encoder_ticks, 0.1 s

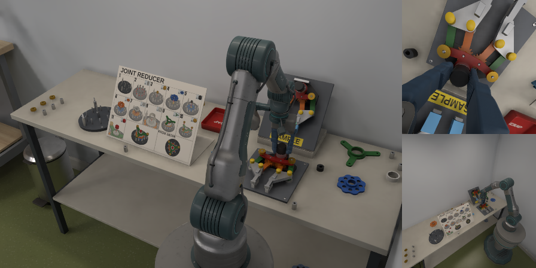R joints -15 25 111 0 43 -9, 514 126 924, 0 0 -100, -39 92 0, 34. Torso joints 143. Base. Camera -573 -524 1911, 59 56 -59, 66 -75 -5
1882,2336,3314,2051,2537,1948,34,143,0,0,2048

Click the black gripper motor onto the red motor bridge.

1882,2336,3313,2051,2539,1948,49,143,0,0,2048
